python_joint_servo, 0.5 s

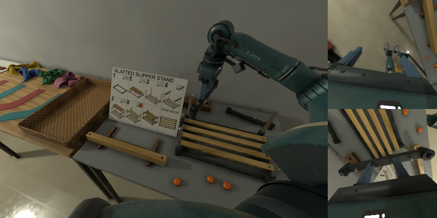R joints 67 67 -52 102 -95 108 1, 436 -376 1091, 0 0 -100, -51 86 0, 57. L joints 117 68 -102 112 -76 98 -136, 400 318 1144, 0 0 -100, 0 -100 0, 110. Torso joints 473. Base. Camera 105 -36 1408, 67 -32 -67, -43 -90 0
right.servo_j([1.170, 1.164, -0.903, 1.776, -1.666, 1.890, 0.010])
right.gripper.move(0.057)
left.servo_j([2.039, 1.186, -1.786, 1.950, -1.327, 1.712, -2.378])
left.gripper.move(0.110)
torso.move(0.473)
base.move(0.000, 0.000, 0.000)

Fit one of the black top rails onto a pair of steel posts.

right.servo_j([1.267, 1.020, -1.079, 1.691, -1.696, 1.813, -0.176])
right.gripper.move(0.046)
left.servo_j([2.042, 1.185, -1.784, 1.949, -1.324, 1.715, -2.377])
torso.move(0.472)
